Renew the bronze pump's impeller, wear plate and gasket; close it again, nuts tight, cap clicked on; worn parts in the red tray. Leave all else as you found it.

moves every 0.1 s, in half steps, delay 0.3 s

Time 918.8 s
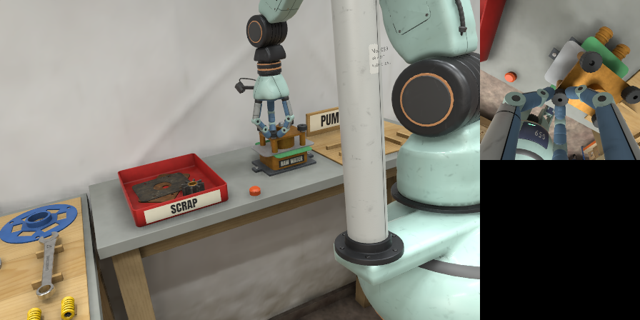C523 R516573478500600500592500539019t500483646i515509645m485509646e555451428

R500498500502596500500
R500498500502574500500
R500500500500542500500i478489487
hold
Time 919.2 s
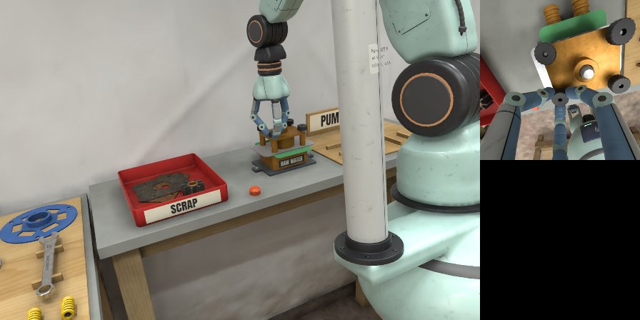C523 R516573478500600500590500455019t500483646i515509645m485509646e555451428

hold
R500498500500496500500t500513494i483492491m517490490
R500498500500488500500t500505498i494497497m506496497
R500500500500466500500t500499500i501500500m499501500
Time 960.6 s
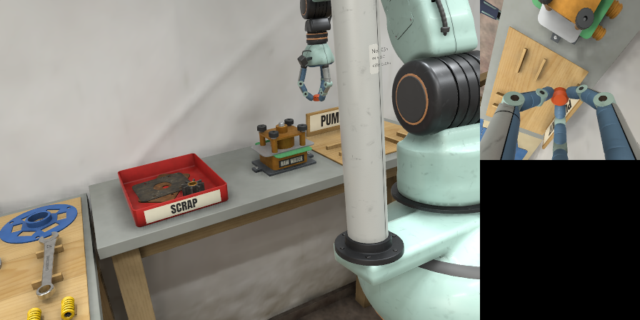C523 R551561518501600500461500592020t500481645i516510646m486508646e565457443

R427500431
R434502438
R449506452
R465512468
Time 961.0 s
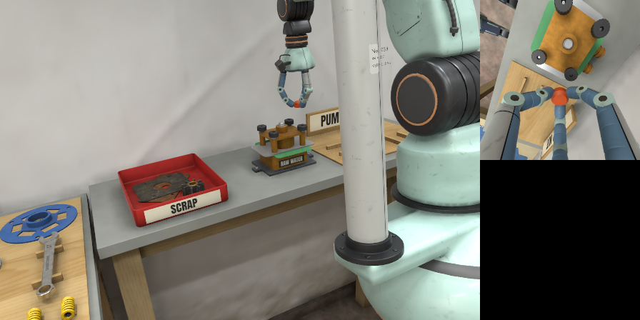C523 R534561502501600500461500592020t500481645i516510646m486508646e561452434

R484522484
R494528495
R500518500
hold
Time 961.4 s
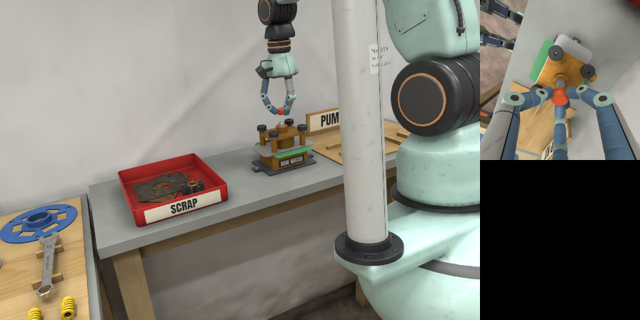C523 R523562491500600500461500592020t500481645i516510646m486508646e559451429

hold
hold
R500502502
R502502502
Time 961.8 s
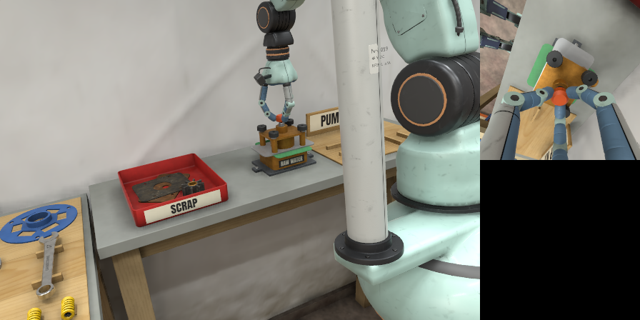C523 R522566491500600500461500592020t500481645i516510646m486508646e557452431

R504502504
R502504502i483488490m516489491
R500508500
R500510500
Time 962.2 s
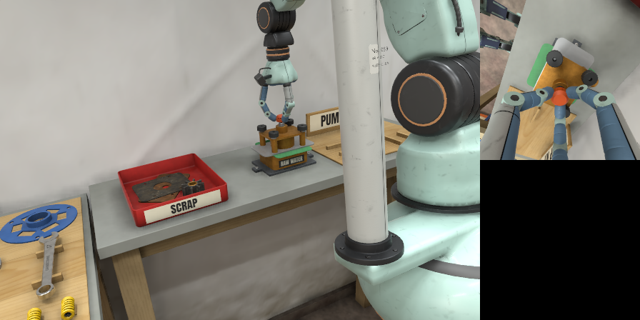C523 R522566491500600500461500592020t500481645i516510646m486508646e557452431

R500510500
R500510500
R500510500
R500510500
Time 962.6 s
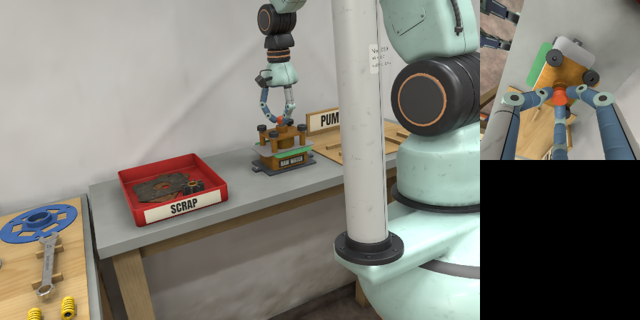C523 R523568491500600500461500592020t500481646i517509646m486508646e557452432

R500510500
R500500500
hold
hold
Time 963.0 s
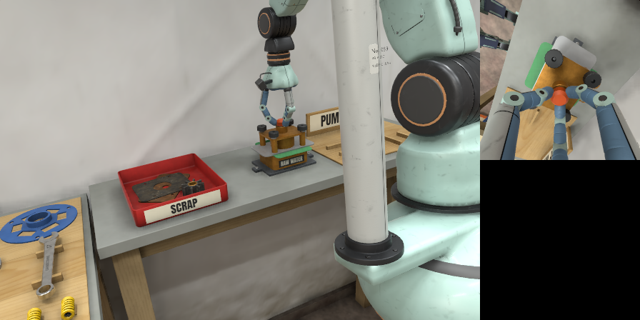C523 R523569491500600500461500592020t500481646i517509646m486508646e557453433

hold
Rm515489491
hold
Rt500508497i490494496m508493496
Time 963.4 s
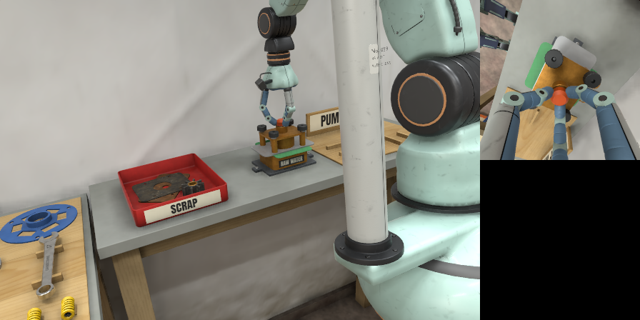C523 R523569491500600500461500592020t500481646i517509646m486508646e557453433

Rt500501500i499499500m501499500
Rt500498500i502501500m498501500
Rt500496500i503502500m497502500
Rt500495500i505503500m493504500
Rt500494500i505504500m492505500
Rt500497500i503503500m494503500
hold
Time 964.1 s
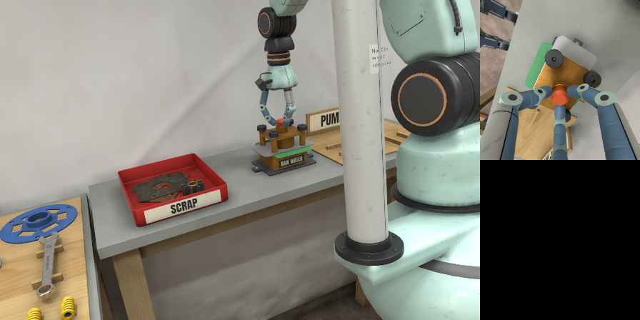C523 R523569491500600500461500592026t500477646i519510646m484509646e557453432

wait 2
R500498500
hold
R498500498
R498500498
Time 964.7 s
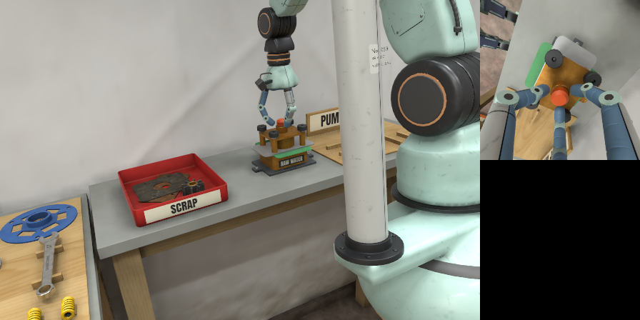C523 R523569491500600500461500592037t500473646i523513646m477513646e557453433

R500494498
R500482500
R500474500
R500474500
